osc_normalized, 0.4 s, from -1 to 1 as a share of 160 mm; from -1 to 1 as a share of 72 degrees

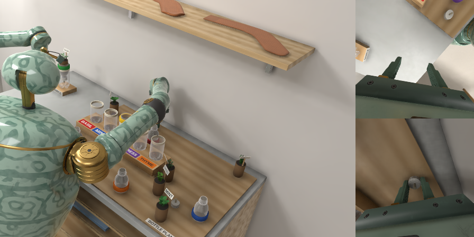R 683 -198 23, 0 0 -100, 85 -53 0, 30. L 462 249 182, 0 0 -100, -100 -9 0, 68. Base. Camera -591 -710 929, 81 26 -52, 38 -91 15

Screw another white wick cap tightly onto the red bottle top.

[-0.012, -0.006, 0.335, 0.000, 0.000, 0.021, 0.55, 0.000, 0.000, 0.000, 0.000, 0.000, 0.000, -0.23, 0.000, 0.000, 0.000]
